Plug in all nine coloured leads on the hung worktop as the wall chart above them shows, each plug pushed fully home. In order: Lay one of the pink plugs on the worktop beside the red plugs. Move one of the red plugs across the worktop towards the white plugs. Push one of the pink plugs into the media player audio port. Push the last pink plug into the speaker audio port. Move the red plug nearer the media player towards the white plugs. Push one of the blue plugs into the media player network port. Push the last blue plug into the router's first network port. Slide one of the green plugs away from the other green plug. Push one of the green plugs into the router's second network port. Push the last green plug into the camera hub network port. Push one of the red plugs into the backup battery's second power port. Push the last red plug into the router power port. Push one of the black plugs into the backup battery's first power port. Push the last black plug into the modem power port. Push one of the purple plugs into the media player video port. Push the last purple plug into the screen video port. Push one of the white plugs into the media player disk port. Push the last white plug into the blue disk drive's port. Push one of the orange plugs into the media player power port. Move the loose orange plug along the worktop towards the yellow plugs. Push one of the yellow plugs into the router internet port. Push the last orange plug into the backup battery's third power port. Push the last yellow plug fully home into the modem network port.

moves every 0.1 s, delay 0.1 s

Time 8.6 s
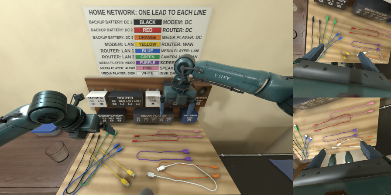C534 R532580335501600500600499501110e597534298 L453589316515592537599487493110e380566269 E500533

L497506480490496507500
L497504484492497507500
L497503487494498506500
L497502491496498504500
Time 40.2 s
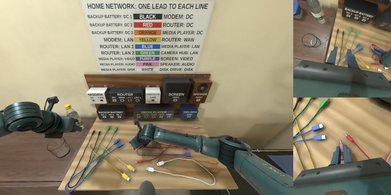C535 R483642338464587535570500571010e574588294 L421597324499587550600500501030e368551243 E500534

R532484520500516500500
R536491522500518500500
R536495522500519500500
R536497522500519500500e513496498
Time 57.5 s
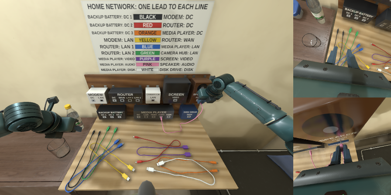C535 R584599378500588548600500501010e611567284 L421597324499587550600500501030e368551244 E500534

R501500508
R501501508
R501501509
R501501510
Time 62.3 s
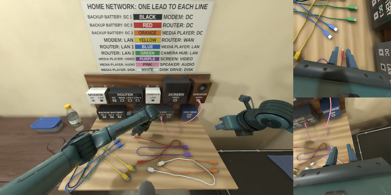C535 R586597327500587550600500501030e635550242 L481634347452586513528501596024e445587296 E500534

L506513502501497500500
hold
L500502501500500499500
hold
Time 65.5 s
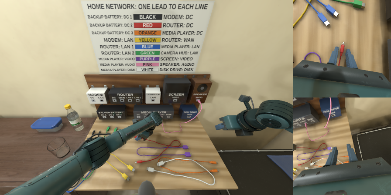C535 R586597327500587550600500501030e635550242 L485647349451586510521500598024e457588294 E500534

L497501500
L499503500
hold
hold
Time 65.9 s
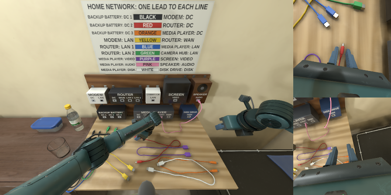C535 R586597327500587550600500501030e635550243 L484647349451586511521500598024e456589294 E500534

L500502500500500500476
hold
hold
hold
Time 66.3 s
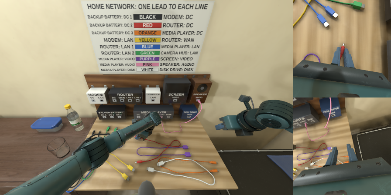C535 R586597327500587550600500501030e635550242 L484647349451586511521500598012e456589294 E500534

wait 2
L500497498
L503492497500501500500
L510486494500505500500
L519483489500509500500
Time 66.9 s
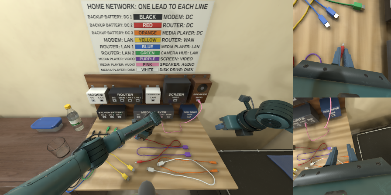C535 R586597327500587550600500501030e635550242 L485646348451586511522500598010e455589294 E500534

L528482483500513500500
L533482480500515500500
L537487483499517500500
L538495488499517500500
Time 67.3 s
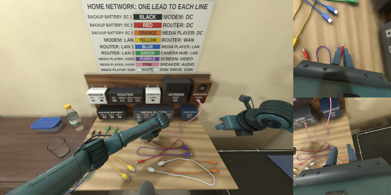C535 R586597327500587550600500501030e635550242 L495639342454586520538499592010e456590293 E500534

L538506496500517500500e523494498
L537515501500516500500e525494496
L528519504500512500500e522496495
L518519505500508499500
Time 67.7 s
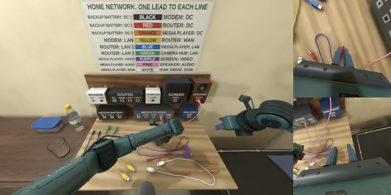C535 R586597327500587550600500501030e635550242 L511640340459586530560501580010e466588292 E500534

L507516505500504499500
L500512502
L499506501
L499502501
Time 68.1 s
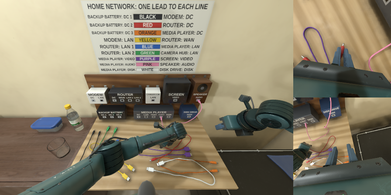C535 R586597327500587550600500501030e635550242 L516647341462587533566501575010e470588290 E500534

hold
hold
L500500500500500500512
hold
hold
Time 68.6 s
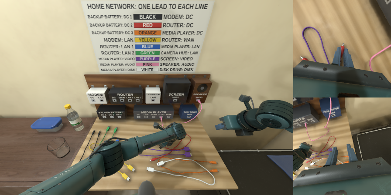C535 R586597327500587550600500501030e635550242 L516647341462587533566500575011e470588290 E500534

hold
L500497500
L500492500
L497483500500502500500
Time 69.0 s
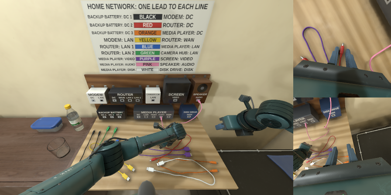C535 R586597327500587550600500501030e635550242 L516647341462587533566500575022e470588290 E500534

L494473499500505499500
L488472498499509498500
L482480497498514498500
L478489497497517498506
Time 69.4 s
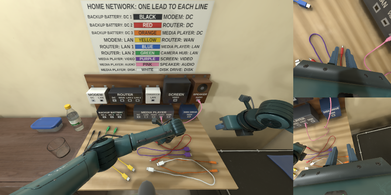C535 R586597327500587550600500501030e635550242 L513637341466587535571499570022e462588293 E500534

L477493496496518498500e457500506
L477495495496518499500
L476496495497518499500
L476497495497518498500
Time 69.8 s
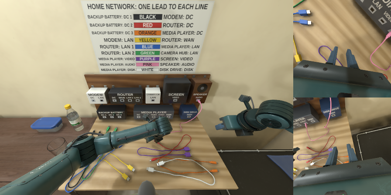C535 R586597327500587550600500501030e635550242 L504633339478590538587500550028e444588295 E500534

L476496495496518498500
L477495495496517499500
L477495495496517500500
L477496494496518500500
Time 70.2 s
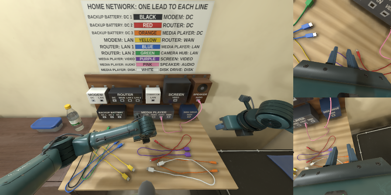C535 R586597327500587550600500501030e635550242 L494632337490592538597500525028e428588293 E500534

L476496494496518500500
L476495494496518500500e466487493
L477495494496518500500
L477496494496518500500
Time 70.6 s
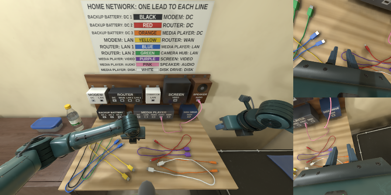C535 R586597327500587550600500501030e635550242 L484630334500594535600500499028e413584290 E500534

L476496494496518500500
L476495494496518501500
L476495494496518501500
L476496494496518501500
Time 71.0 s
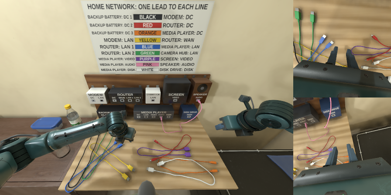C535 R586597327500587550600500501030e635550242 L474628332508596528596500472028e401579286 E500534

L475496494496518502500
L475495494497518502500
L475495494497518502500
L476495493497518502500
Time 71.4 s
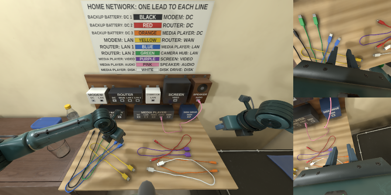C535 R586597327500587550600500501030e635550242 L463626329512597520585500448028e391573280 E500534

L476495494497518502500
L479496495497515502500
L485498496498511502500
L492499498499506501500
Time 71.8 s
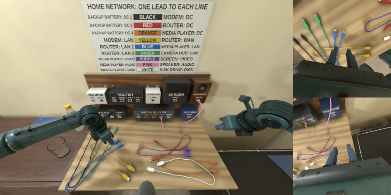C535 R586597327500587550600500501030e635550242 L453624326514598513570500428028e385569275 E500534

L496499499
hold
hold
hold
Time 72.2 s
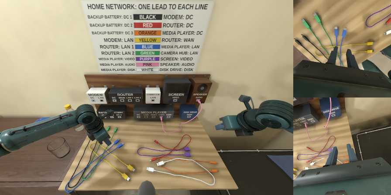C535 R586597327500587550600500501030e635550242 L451623326513598512566500425028e384568274 E500534

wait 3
L503504503502501498500
L507509506504501496500
L511517510507500491500e498506494
L516524513510500487500
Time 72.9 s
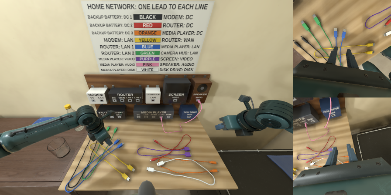C535 R586597327500587550600500501030e635550242 L452625327516598514565500424028e384569273 E500534

L517528515512501486500
L516528514511501487500
L511522510508500491500
L507515506505500495500
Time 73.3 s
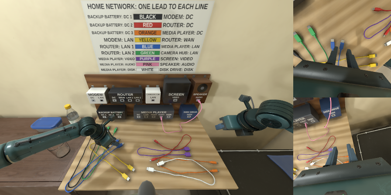C535 R586597327500587550600500501030e635550242 L459636332534590528564500423028e384574270 E500534

L503508503503500497500
hold
hold
hold
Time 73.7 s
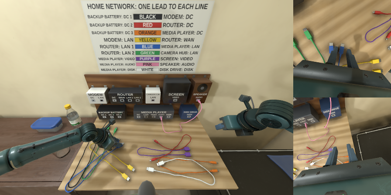C535 R586597327500587550600500501030e635550242 L461640334538587532564500423028e384576268 E500534

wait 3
L500503499500500500497
L501508499500501500497
L501512500
L500513500
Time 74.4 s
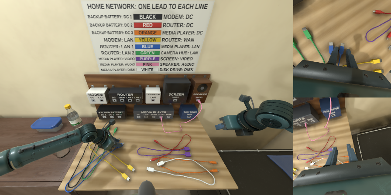C535 R586597327500587550600500501030e635550242 L461641334539587532564500423025e384577268 E500534

L500512500
L500510500
L500507500
L500505500
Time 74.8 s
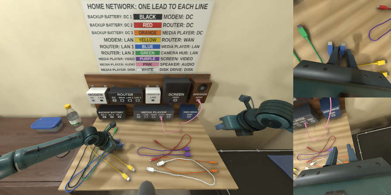C535 R586597327500587550600500501030e635550242 L461646334539587532564500423025e385579268 E500534

L500503500
hold
hold
L500502500499500500475
hold
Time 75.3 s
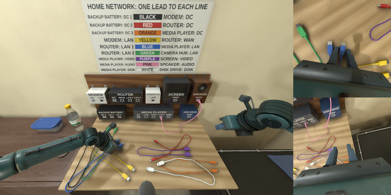C535 R586597327500587550600500501030e635550243 L461647334539586532563500423025e386579268 E500534

hold
hold
hold
hold
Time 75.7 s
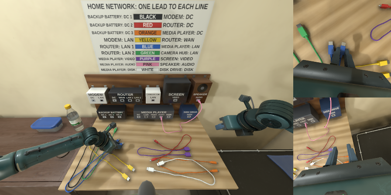C535 R586597327500587550600500501030e635550242 L461647334538587532564500423014e386579268 E500534

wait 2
L501497499
L502490499500499500500
L504479504500497500500
L509472507500494500500
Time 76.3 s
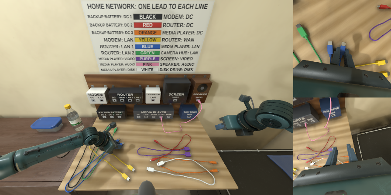C535 R586597327500587550600500501030e635550242 L461646334538587532564500423014e385579268 E500534

L519475514500489500500
L526484520500485500500
L529491523501483500500
L529495524501482500500
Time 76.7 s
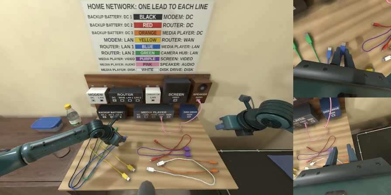C535 R586597327500587550600500501030e635550242 L468636339533587537575500433014e390580274 E500534

L530497523501481500500e535512524
L529497522501482500500
L529497522501482500500
L529497522500482500500
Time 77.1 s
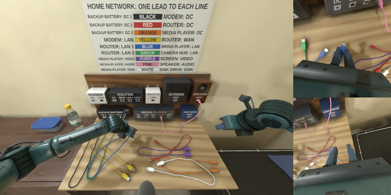C535 R586597327500587550600500501030e635550242 L480634349522586546589500455014e405585284 E500534

L529498522500482500500
L528497522501482500500
L528498523501483500500
L526500524501484500500
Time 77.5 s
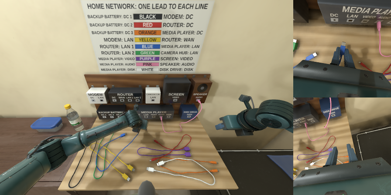C535 R586597327500587550600500501030e635550242 L493633359510586550598500481014e423588292 E500534

L517503524501488500500
L508506524501492500500
L503507520500495500500
L501505514
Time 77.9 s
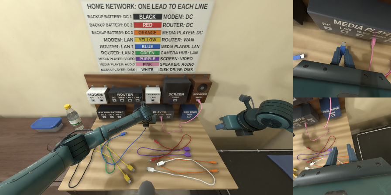C535 R586597327500587550600500501030e635550242 L500635369500586552600500499014e440587296 E500534

hold
L499501502
hold
hold
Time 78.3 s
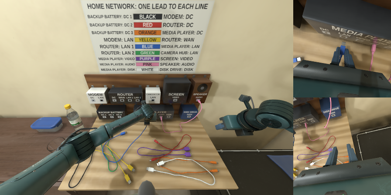C535 R586597327500587550600500501030e635550242 L501636373499586552600500501014e443586297 E500534

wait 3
L500500501
L500501503
L499501504
L499501505
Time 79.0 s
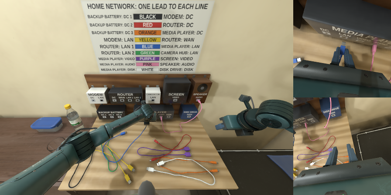C535 R586597327500587550600500501030e635550242 L500636373499586551600501501014e443585297 E500534

L499500505
L499500505
L499500505
L500500506
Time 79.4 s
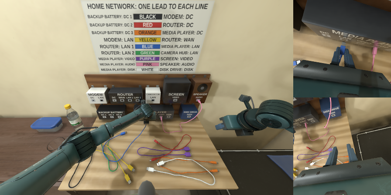C535 R586597327500587550600500501030e635550242 L500637375499586551600501501014e444585297 E500534

L500500506
L500500505
L500500505
L501500506
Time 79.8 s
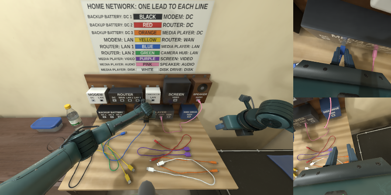C535 R586597327500587550600500501030e635550242 L500637378499586551600501501014e446584298 E500534

L501500507
L501500507501500499500
L501500508
L501500510
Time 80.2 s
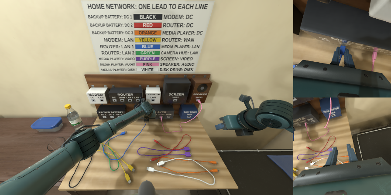C535 R586597327500587550600500501030e635550243 L500637379499586551600501501014e447583299 E500534

L501500511
L500500513
L500500514
L501500512
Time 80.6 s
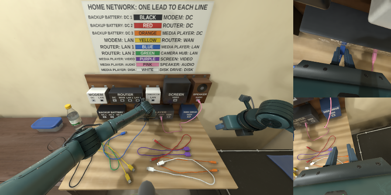C535 R586597327500587550600500501030e635550243 L500637381499586550600501501014e449582299 E500534

L500500502501500500500
hold
hold
L501500502
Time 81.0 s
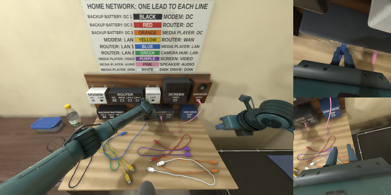C535 R586597327500587550600500501030e635550242 L499637380499587550600501502014e448582298 E500534

hold
hold
L500501501500500500500
hold
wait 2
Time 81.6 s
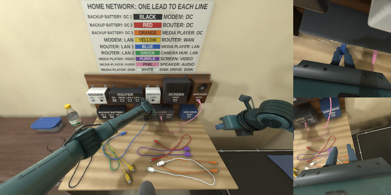C535 R586597327500587550600500501030e635550243 L499637380499586550600501502014e449582299 E500534

L500500500
hold
hold
hold
L500500500500500500512
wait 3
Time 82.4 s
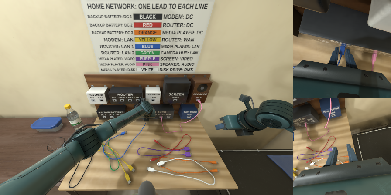C535 R586597327500587550600500501030e635550242 L500637380499586550600501502026e448582298 E500534

L500499499
L501495497501500500500
L500491491
L499486479501501500500
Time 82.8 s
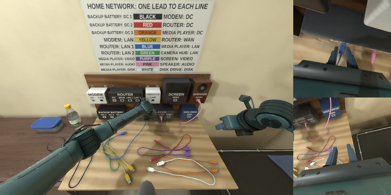C535 R586597327500587550600500501030e635550242 L500635379499586551600500502026e448583298 E500534

L497484470501503500500
L490487471500509500500
L482492478499515500503
L478498486499518500500
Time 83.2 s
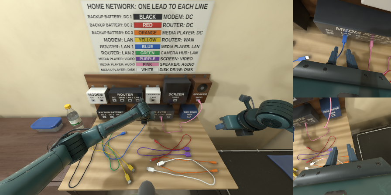C535 R586597327499587550600500501030e635550242 L497629368504586552600500493026e437586296 E500534

L478500491499519500500
L478501494499519500500e464494492
L478500496500519500500
L478500496500519500500
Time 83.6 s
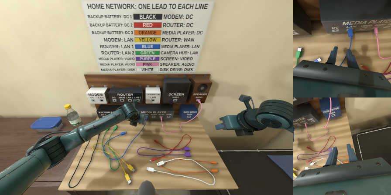C535 R586597327500587550600500501030e635550242 L488629364517586548594500466029e421586292 E500534

L478501495499519500500
L477501495499519500500
L477501495500519499500
L478502494500519499500
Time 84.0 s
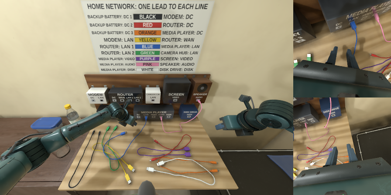C535 R586597327500587550600500501030e635550242 L478629362530586541581500441029e409583288 E500534

L478504494500519500500
L478506494500519500500
L477510493499519501500
L478515492500518501500
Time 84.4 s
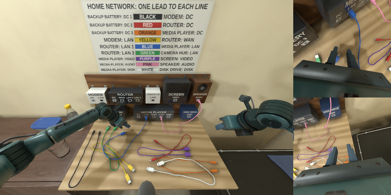C535 R586597327500587550600500501030e635550242 L469632360540586531562500421029e400581284 E500534

L481519492500516500500
L487517494500511500500
L493512496500506500500
L497506498500503500500
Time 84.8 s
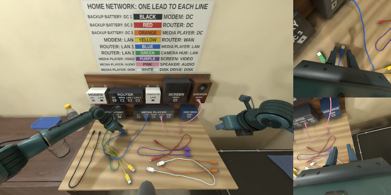C535 R586597327500587550600500501030e635550242 L462639357545587523545500411029e398581281 E500534

hold
hold
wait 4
L499503498500501500497
L498507496500502500500
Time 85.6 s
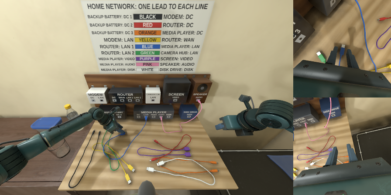C535 R586597327500587550600500501030e635550242 L461640356545587522543500410029e397582281 E500534

L498512496500502500500
L499514498
L500513499
L500511500
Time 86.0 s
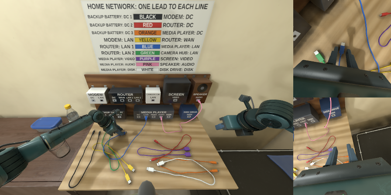C535 R586597327500587550600500501030e635550242 L461644355546587521541500409026e398583280 E500534

L500509500
L500506500
hold
hold
